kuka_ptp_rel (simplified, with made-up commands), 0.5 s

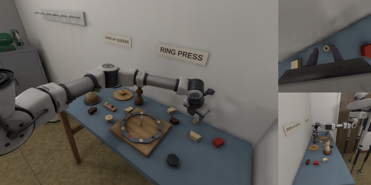R joints -2 88 92 81 115 72 -57, 803 -413 48, 43 -20 -88, -44 -90 0, 42. Torso joints 651. Base. Camera 189 -365 498, 77 36 -52, 45 -89 5

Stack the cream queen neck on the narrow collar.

PTP_REL {A1 0.81, A2 -0.14, A3 0.00, A4 -1.24, A5 -0.01, A6 -0.20, A7 0.40}
GRIP(39.0)
